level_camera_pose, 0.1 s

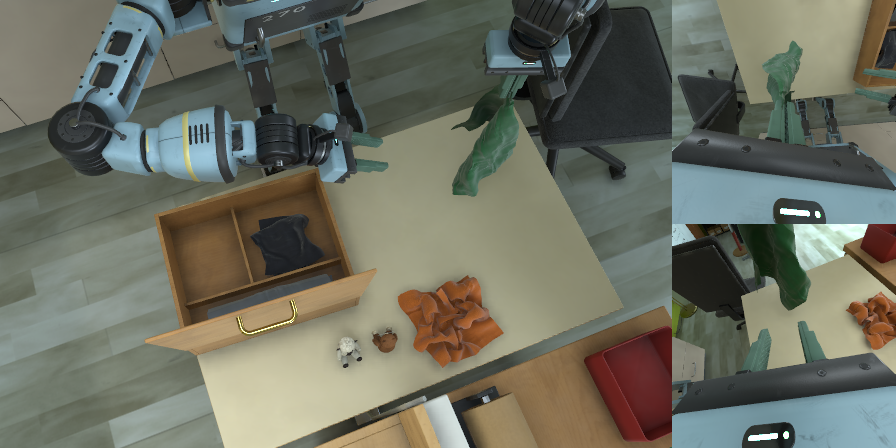R 86 991 492, 84 53 15, 18 -1 -98, 39. L 283 829 529, 2 100 1, -100 2 -1, 2. Base. Camera 2017, 1 94 34, 100 -1 0
R521748373584553515518499402039 L571707382502600501400502499002 B500500500

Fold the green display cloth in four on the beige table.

R522748374584552515518500402039
